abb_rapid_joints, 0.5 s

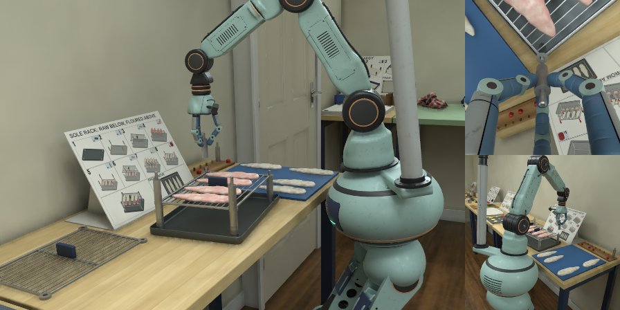R joints 15 17 103 3 54 -13, 448 -115 184, 0 1 -100, 100 -5 0, 14, tips 0 -16 145, 13 7 145, -13 7 145. Torso joints 286. Base. Camera 388 1422 495, -2 -97 -23, -100 3 -4
MoveAbsJ [14.6,16.5,103.0,2.6,53.7,-13.4], vmax, fine, tool0;
g_MoveTo 14.1;
Set_thumb [0.0,-15.5,145.0];
Set_index [13.4,7.4,145.1];
Set_middle [-12.5,7.0,144.9];
Set_torso [286.0];
Set_base [0.0,0.0,0.0];

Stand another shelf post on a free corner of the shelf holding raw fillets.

MoveAbsJ [14.6,18.3,104.8,3.5,50.3,-14.1], vmax, fine, tool0;
g_MoveTo 0.0;
Set_thumb [0.0,-2.6,138.0];
Set_index [-4.0,-2.5,134.1];
Set_middle [2.7,-2.7,134.9];
Set_base [0.0,0.1,0.0];
